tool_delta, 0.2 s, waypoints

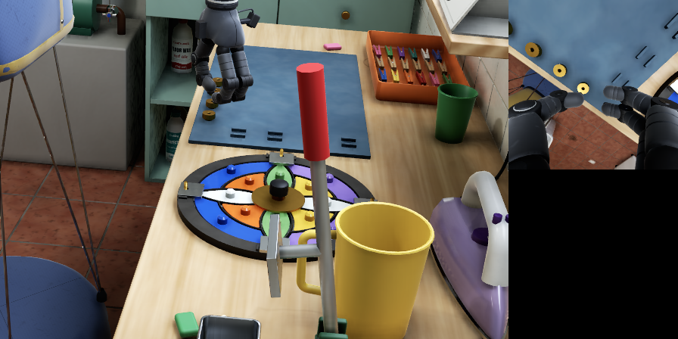R -30 616 1486, 0 100 -1, 55 0 -84, 28, tips 0 -26 159, 15 25 160, -15 25 160. Base. Camera 1522, 3 46 89, 100 -7 0

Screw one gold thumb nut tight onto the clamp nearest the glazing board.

R498480518501499493499t500500499i500500500m500500500 B500500500
